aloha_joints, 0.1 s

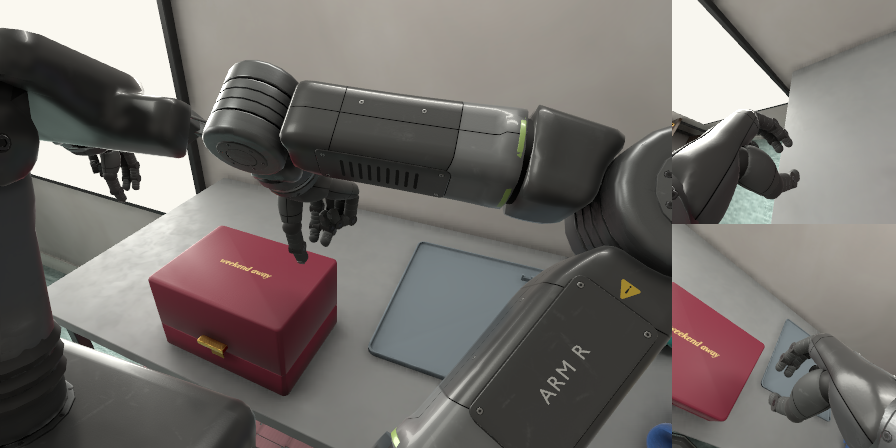R joints 144 33 -83 123 98 -100 97, 388 -78 258, 0 0 -100, 99 -12 0, 30, tips 15 25 124, 24 69 125, 6 69 125, -10 40 66, -21 39 60. L joints 149 68 -113 113 78 -86 66, 509 355 202, 3 -1 -100, -92 -40 -2, 31, tips 15 -24 124, 24 -70 125, 6 -70 125, -10 -41 66, -21 -39 60. Torso joints 144. Base. Camera -7 -254 559, 80 29 -53, 34 -94 0
[2.600, 1.187, -1.969, 1.976, 1.366, -1.493, 1.147, 0.33, 0.015, -0.024, 0.124, 0.024, -0.070, 0.125, 0.006, -0.070, 0.125, -0.010, -0.041, 0.066, -0.021, -0.039, 0.060, 2.509, 0.568, -1.448, 2.150, 1.706, -1.746, 1.691, 0.31, 0.015, 0.025, 0.124, 0.024, 0.069, 0.125, 0.006, 0.069, 0.125, -0.010, 0.040, 0.066, -0.021, 0.039, 0.060, 0.144, 0.000, 0.000, 0.000]

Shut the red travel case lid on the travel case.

done
